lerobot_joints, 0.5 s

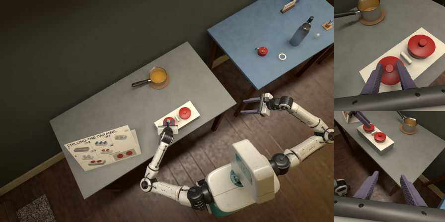R joints 65 84 -41 122 -71 71 -11, 432 -251 264, 42 52 -75, 78 -63 0, 64. L joints 48 51 -42 114 53 -78 -152, 562 220 119, 58 -20 -79, -33 -94 0, 40. Torso joints 385. Base. Camera 111 275 1630, 33 -4 -94, -35 -93 -8
{"right_j1.pos": 65.4, "right_j2.pos": 83.6, "right_j3.pos": -41.3, "right_j4.pos": 122.5, "right_j5.pos": -70.7, "right_j6.pos": 70.7, "right_j7.pos": -11.2, "right_grip.pos": 50, "left_j1.pos": 47.6, "left_j2.pos": 50.6, "left_j3.pos": -41.7, "left_j4.pos": 114.4, "left_j5.pos": 52.8, "left_j6.pos": -77.9, "left_j7.pos": -151.8, "left_grip.pos": 31, "t1.pos": 384.6, "forward.pos": 0.0, "left.pos": 0.0, "turn_left.pos": 0.0}

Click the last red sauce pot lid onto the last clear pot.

{"right_j1.pos": 65.4, "right_j2.pos": 83.6, "right_j3.pos": -41.3, "right_j4.pos": 122.5, "right_j5.pos": -70.8, "right_j6.pos": 70.7, "right_j7.pos": -11.1, "right_grip.pos": 50, "left_j1.pos": 54.0, "left_j2.pos": 51.0, "left_j3.pos": -39.4, "left_j4.pos": 115.9, "left_j5.pos": 58.4, "left_j6.pos": -84.7, "left_j7.pos": -151.2, "left_grip.pos": 45, "t1.pos": 384.6, "forward.pos": 0.1, "left.pos": 0.0, "turn_left.pos": 0.0}
